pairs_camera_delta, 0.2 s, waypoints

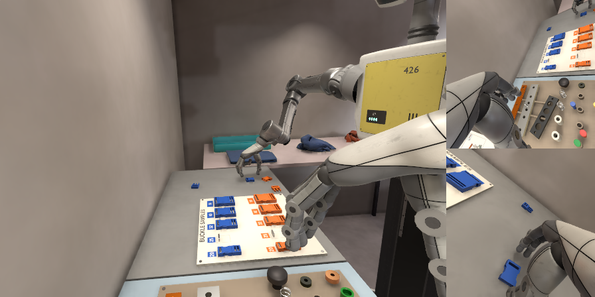R 130 119 1122, 4 97 24, -100 6 -5, 62, tips 12 11 134, 26 90 136, 6 90 136, -11 43 71. L 140 103 226, 4 97 23, 74 13 -66, 104, tips 9 10 133, 25 -112 135, 6 -113 135, -11 -113 131. Base. Camera 1224, -4 -97 -23

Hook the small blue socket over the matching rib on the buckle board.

R: position x=+1 y=+12 z=+3 rotation rx=-0.1 ry=-0.1 rz=+0.4 grip=-10 thumb thumb_x=+1 thumb_y=+5 thumb_z=+0 index index_x=+0 index_y=-5 index_z=+0 middle middle_x=+0 middle_y=-5 middle_z=+0 ring ring_x=+0 ring_y=+0 ring_z=+0 | L: position x=+0 y=+0 z=+0 | base forward=+0 left=+0 turn_left=+0.0
